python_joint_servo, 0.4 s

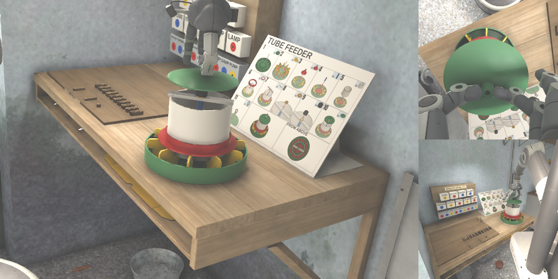R joints -14 39 -23 75 -6 83 -136, 700 1 1086, -1 5 -100, -17 98 5, 18, tips 0 -23 157, 30 94 176, 0 18 159, -30 94 176. Torso joints 801. Camera 703 -1223 1433, 2 92 -40, 100 2 10
arm.servo_j([-0.237, 0.675, -0.409, 1.314, -0.099, 1.450, -2.366])
arm.gripper.move(0.018)
arm.move_thumb(0.000, -0.023, 0.157)
arm.move_index(0.030, 0.094, 0.176)
arm.move_middle(0.000, 0.018, 0.159)
arm.move_ring(-0.030, 0.094, 0.176)
torso.move(0.801)

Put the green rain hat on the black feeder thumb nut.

arm.servo_j([-0.234, 0.685, -0.403, 1.330, -0.083, 1.416, -2.357])
arm.gripper.move(0.003)
arm.move_thumb(0.000, -0.014, 0.153)
arm.move_middle(0.000, 0.005, 0.153)
